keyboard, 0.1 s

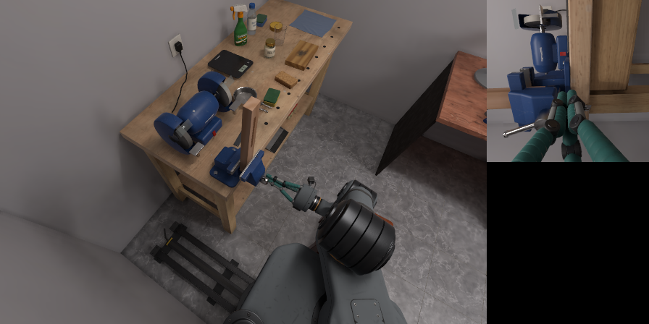R 104 878 434, -85 -1 53, 34 76 56, 2. Base. Camera 1764, 0 87 50, 100 0 0

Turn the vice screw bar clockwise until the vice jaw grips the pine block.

> a6 f3 s9 x2
